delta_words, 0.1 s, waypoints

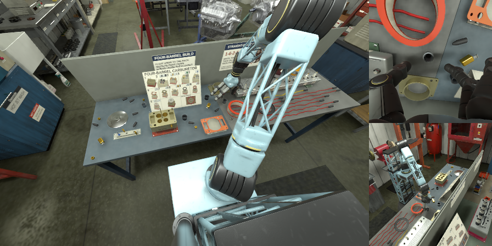R 337 698 734, -4 100 -2, -92 -4 -39, 82, tips 0 -60 176, 30 125 157, 0 45 178, -30 125 157. Base. Camera 1615, 0 83 55, 100 0 0

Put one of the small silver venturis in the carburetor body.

R right 0 tipaway 0 close 18t500509500i500499501m500488500r500499501
